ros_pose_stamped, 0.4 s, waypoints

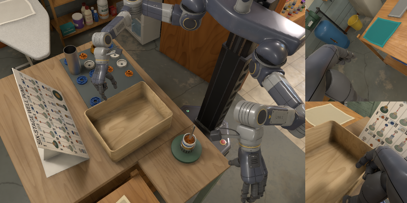R 586 -212 161, -14 41 -90, 95 32 0, 42, tips 15 8 124, 15 86 126, 7 43 74, -10 40 66, -22 39 59. L 556 437 332, -1 0 -100, -50 -87 0, 96, tips 15 12 123, 21 -106 124, 4 -106 125, -13 -107 122, -28 -104 102. Base. Camera 965 438 1126, -42 -41 -81, -74 67 5
right_pose: {position: {x: 0.5860, y: -0.2118, z: 0.1611}, orientation: {x: -0.570, y: -0.791, z: -0.128, w: 0.180}}
right_gripper: {position: 0.0421}
right_thumb: {thumb_x: 0.0147, thumb_y: 0.0076, thumb_z: 0.1243}
right_index: {index_x: 0.0147, index_y: 0.0863, index_z: 0.1258}
right_middle: {middle_x: 0.0066, middle_y: 0.0433, middle_z: 0.0737}
right_ring: {ring_x: -0.0097, ring_y: 0.0403, ring_z: 0.0656}
right_little: {little_x: -0.0216, little_y: 0.0393, little_z: 0.0595}
left_pose: {position: {x: 0.5562, y: 0.4365, z: 0.3318}, orientation: {x: 0.966, y: -0.257, z: -0.003, w: 0.001}}
left_gripper: {position: 0.0960}
left_thumb: {thumb_x: 0.0151, thumb_y: 0.0120, thumb_z: 0.1231}
left_index: {index_x: 0.0211, index_y: -0.1057, index_z: 0.1242}
left_middle: {middle_x: 0.0040, middle_y: -0.1062, middle_z: 0.1253}
left_ring: {ring_x: -0.0125, ring_y: -0.1069, ring_z: 0.1216}
left_little: {little_x: -0.0281, little_y: -0.1044, little_z: 0.1022}
base: {forward: 0.0000, left: 0.0000, turn_left: 0.000}

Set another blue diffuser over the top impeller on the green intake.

right_pose: {position: {x: 0.6217, y: -0.3046, z: 0.1093}, orientation: {x: -0.556, y: -0.801, z: -0.126, w: 0.182}}
right_gripper: {position: 0.0424}
right_thumb: {thumb_x: 0.0153, thumb_y: 0.0075, thumb_z: 0.1243}
right_middle: {middle_x: 0.0066, middle_y: 0.0434, middle_z: 0.0736}
right_ring: {ring_x: -0.0098, ring_y: 0.0404, ring_z: 0.0655}
right_little: {little_x: -0.0214, little_y: 0.0395, little_z: 0.0591}
left_pose: {position: {x: 0.5563, y: 0.4366, z: 0.3311}, orientation: {x: 0.966, y: -0.257, z: -0.003, w: 0.001}}
